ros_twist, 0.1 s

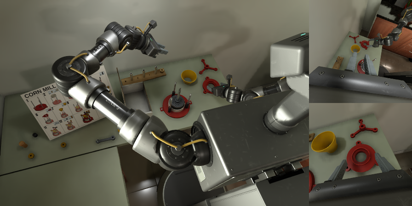R 530 -220 52, 76 0 -65, 0 -100 0, 84. L 583 126 405, 13 -76 -64, -98 -17 0, 23. Base. Camera -78 373 1128, 47 -15 -87, -27 -96 2

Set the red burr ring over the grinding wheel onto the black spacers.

right_twist: {linear: {x: 0.059, y: 0.004, z: -0.048}, angular: {x: 0.00, y: 0.00, z: 0.00}}
right_gripper: {position: 0.084}
left_twist: {linear: {x: 0.000, y: 0.000, z: 0.000}, angular: {x: 0.00, y: 0.00, z: 0.00}}
left_gripper: {position: 0.023}
cmd_vel: {linear: {x: 0.000, y: 0.000}, angular: {z: 0.00}}
